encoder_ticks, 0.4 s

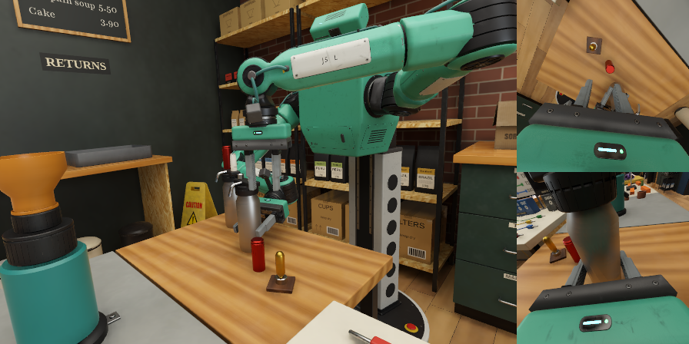R joints 54 7 -92 95 -22 -64 -94, 595 181 53, 87 42 -26, 44 -90 0, 60. L joints 106 50 -108 97 99 -83 -93, 612 299 193, 0 0 -100, 66 -75 1, 40. Torso joints 616. Base. Camera 907 789 323, -49 -85 -18, -86 51 -6
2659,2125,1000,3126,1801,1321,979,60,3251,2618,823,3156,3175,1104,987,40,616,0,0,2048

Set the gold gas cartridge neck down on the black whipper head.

2659,2126,1001,3127,1803,1322,979,48,3190,2651,776,3107,3135,1186,1313,40,616,0,0,2048
